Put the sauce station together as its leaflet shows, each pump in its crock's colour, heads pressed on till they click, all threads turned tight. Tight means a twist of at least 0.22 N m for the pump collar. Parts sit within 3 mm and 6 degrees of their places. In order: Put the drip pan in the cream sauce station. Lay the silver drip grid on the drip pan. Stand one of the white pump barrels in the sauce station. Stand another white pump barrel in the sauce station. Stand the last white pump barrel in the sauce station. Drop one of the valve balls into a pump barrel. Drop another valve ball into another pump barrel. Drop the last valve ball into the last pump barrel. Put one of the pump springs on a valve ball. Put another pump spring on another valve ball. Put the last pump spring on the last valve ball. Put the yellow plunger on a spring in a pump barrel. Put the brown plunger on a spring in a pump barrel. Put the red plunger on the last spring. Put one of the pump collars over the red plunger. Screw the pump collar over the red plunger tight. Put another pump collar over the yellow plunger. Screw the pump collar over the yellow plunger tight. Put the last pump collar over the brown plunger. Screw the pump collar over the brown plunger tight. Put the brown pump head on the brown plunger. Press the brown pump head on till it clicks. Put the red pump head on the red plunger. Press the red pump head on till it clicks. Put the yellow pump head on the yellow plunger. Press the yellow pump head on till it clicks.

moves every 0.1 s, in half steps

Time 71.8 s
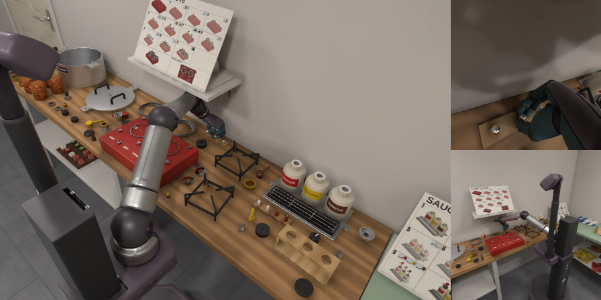C540 R500726545500600500600500500010t515533625i524556626m506559625r490540566l478539559e456646459

R500498496t501510497i499499498m500495498r500500498l501501499
Rt501508498i499500499m500496499r500500497l501500497
R500494496500500496500t501508498i499498499
R498490498501500490500i499496499m500496499r500500497l500500497
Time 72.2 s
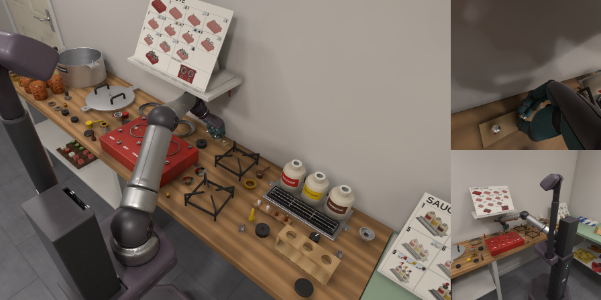C540 R500726545500600500600500500008t516535624i524557625m506558625r490540564l479539558e456646459

R494484498501500480500t500508498m500495498r500500497l501500497
R486480497502500472500
R480476497500500464500r500500497l501501498
R472474498501500460500l500501498
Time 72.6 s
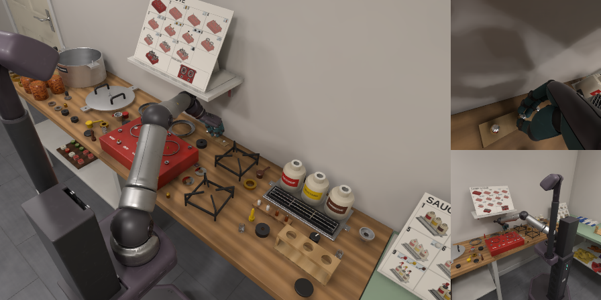C540 R499724544513599500599487500007t516536624i524557625m507558626r490540561l479539554e450645459

R470474498501500460500r500501497
R470478498500500466500
R480484497500500476500r500501498l500501498
Rt500509497r499501498
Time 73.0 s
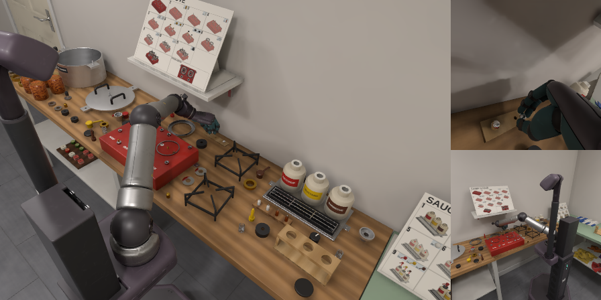C540 R495720545532595500595468500007t516536624i524557625m507558626r490541558l479540552e441646460

R496494498
Rm499495497r499501499l500501499
Rt500509497m499494497r500501499
Ri499495498
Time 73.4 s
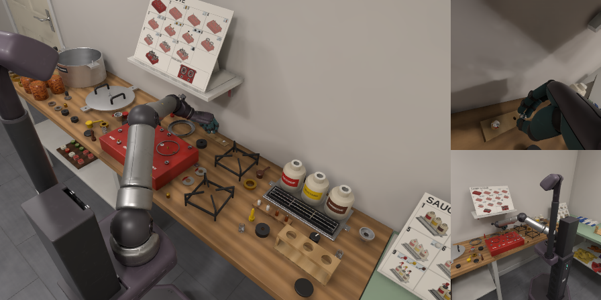C540 R495720545535594500594465500007t516536624i524557625m506558625r490542556l478542551e440647460

R501496492r500501499
R498486474500494502500m500495498
R497472448500486504500t500510497i499496499e501422454
R502458412499476508500
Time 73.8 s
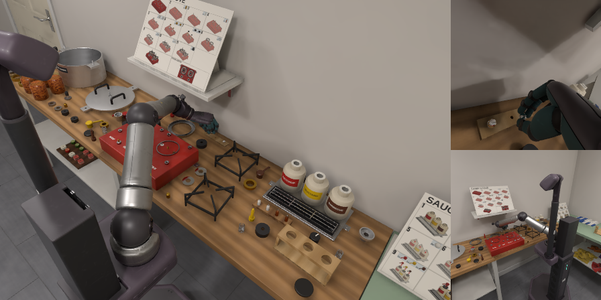C540 R495719543534594500594466502007t515536624i523556625m506558625r490543556l478542551e439642458

R512452383499470510500
R527450365499466512500t500511497m500494498
R539452358499464512500
R551454359497464512500
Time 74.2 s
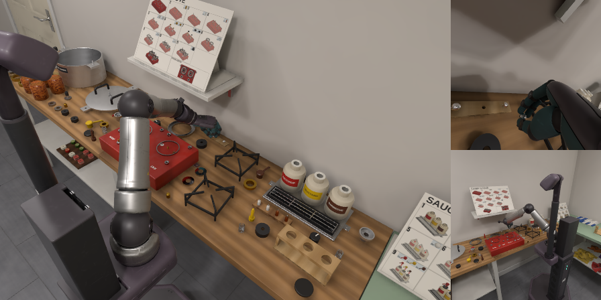C540 R498711524528596506594471519006t515536624i523557625m506558626r490543556l478542551e441621440

R559458362495464512500
R569458366495464512500
R578458373495464512500
R586458379495464512500
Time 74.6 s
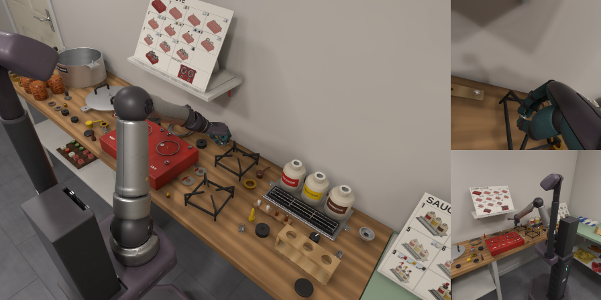C540 R506705506522597509590477536006t515536624i523557625m506558626r490543556l478542551e446607420

R592460386495464510500
R593462400495466510500
R590466412495470508500
R589468424496472506500
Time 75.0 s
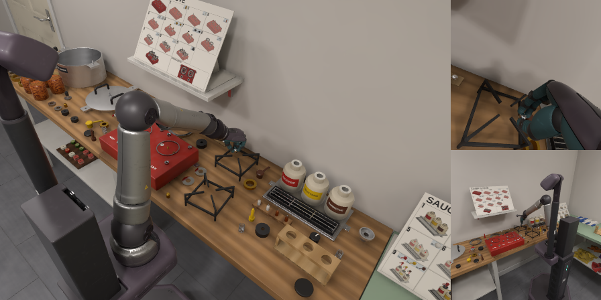C540 R522699487513599509582484555006t515536624i523557625m506558626r490543556l478542551e453602405

R591470430496472506500e556496440
R595470434496472504500e562502444
R602470437494470506500e570508448
R612470437494468506500e583516449
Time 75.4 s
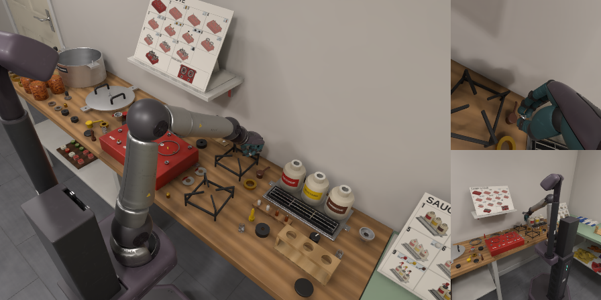C540 R534695478509599508575488565006t515536624i523557625m506558626r490543556l478542551e462602396

R626470442494466506500
R636472447494464506500
R643474457494462506500
R646480470494462506500
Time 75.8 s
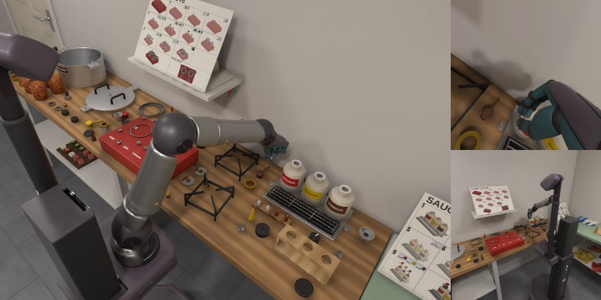C540 R557690469504600504560494580006t515536624i523557625m506558626r490543556l478542551e479607389

R639488483494464506500
R625500496494468506500
R592512504494476504500
R558528506
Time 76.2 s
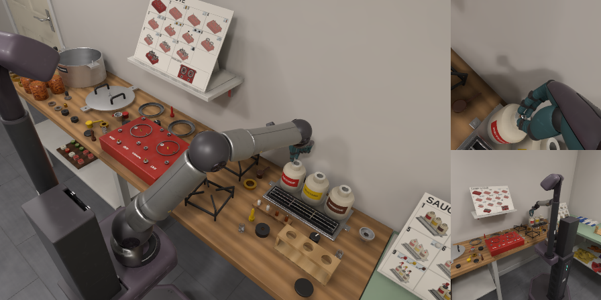C540 R577690468500600501545499589006t515536624i523557625m506558626r490543556l478542551e498619390

R526530504t499510496m500493496
R508522503
hold
hold
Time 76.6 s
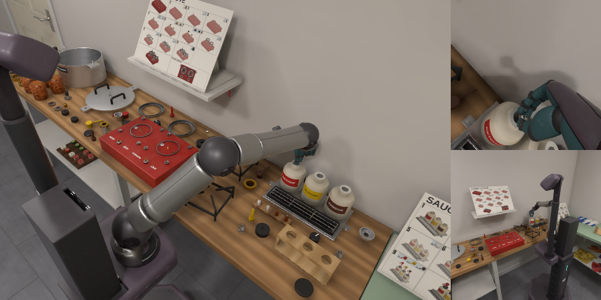C540 R580694469500600500543500590007t515536624i523556625m506558625r490543556l478542551e502623391

hold
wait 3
R498498498500498500500
R496500500
hold
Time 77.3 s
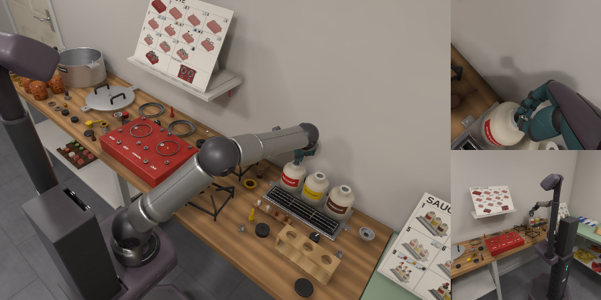C540 R580694469500600500542500591007t515536624i523556625m506558625r490543556l478542551e503623391

hold
hold
hold
Rt500505499i500498499m500497499
Rt500501500i500499500m500499500
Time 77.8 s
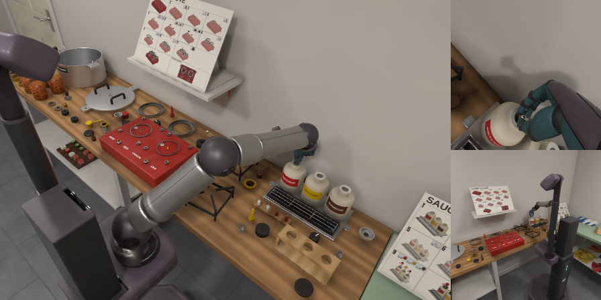C540 R580694469500600500542500591007t515535624i524556625m506558625r490543556l478542551e503623391

Rt500498500i500502500m500502500
Rt500496500i500505500m500504500
Rt500495500i500508500m500506500r500499502l500499501
Rr500497503l500498505
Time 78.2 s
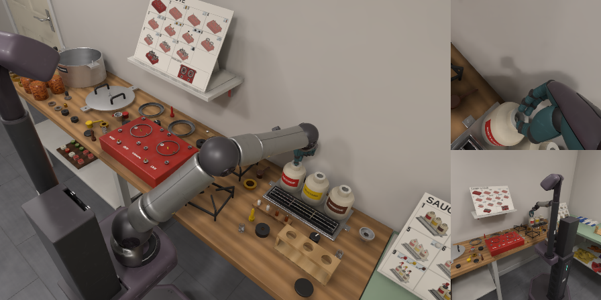C540 R580694469500600500542500591017t515531624i524562625m506563625r490542557l478541551e503623391

Ri500504500r500498506l500499504
Rr500499504l501498504
Rr500500503l501499504
Rr500500502l501499504
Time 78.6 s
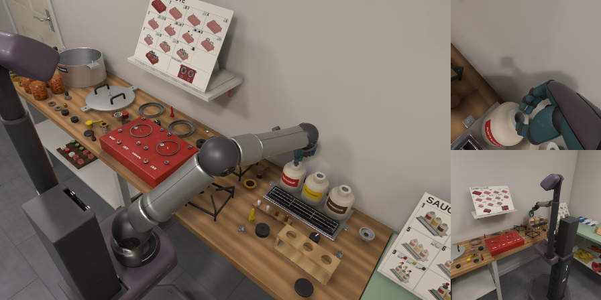C540 R580694469500600500542500591020t515529624i524564625m506565625r490540561l479539556e503623391

R494488500500502500500t500497500i500502500m500502500r500500502
R488472503502504498500r500500502
R465458514502510498500r500500502l500500501
R430452525504516496500r500500502
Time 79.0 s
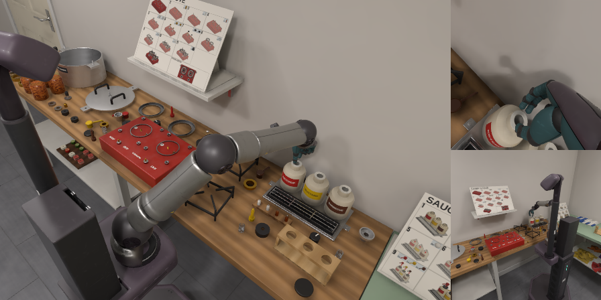C540 R578690470500600501545499590025t514527624i524566625m506566625r490540564l479539559e500621391

R394458533506522496500r500500502
R368468533508528495500
R354478530508530495500
R350486526508530495500
